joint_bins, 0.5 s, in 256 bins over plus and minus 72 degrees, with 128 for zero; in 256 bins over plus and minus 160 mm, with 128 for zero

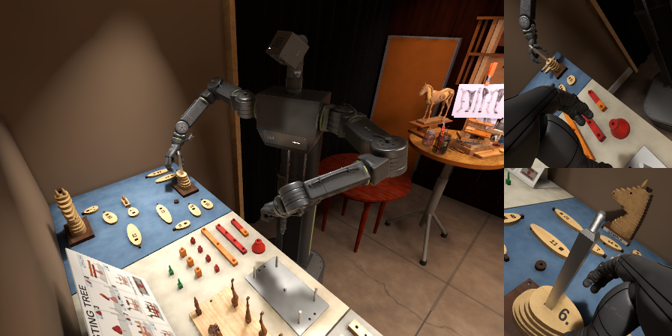R joints 80 125 -115 109 120 -23 -28, 250 -535 121, 5 23 -97, 98 -20 0, 56, tips 13 5 104, 20 73 106, 5 74 105, -8 34 55, -18 33 50. L joints 93 41 -106 89 131 -69 -85, 475 128 203, -1 0 -100, 50 87 0, 55, tips 13 -5 104, 20 -73 105, 5 -73 105, -8 -34 55, -18 -33 50. Torso joints 830. Base. Camera 1060 382 789, -75 -43 -51, -49 87 -2

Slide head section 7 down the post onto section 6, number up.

128 128 128 128 128 128 128 179 128 128 128 128 128 128 128 128 128 128 128 128 128 128 128 128 128 128 128 128 128 128 177 128 128 128 128 128 128 128 128 128 128 128 128 128 128 128 128 128 128 128
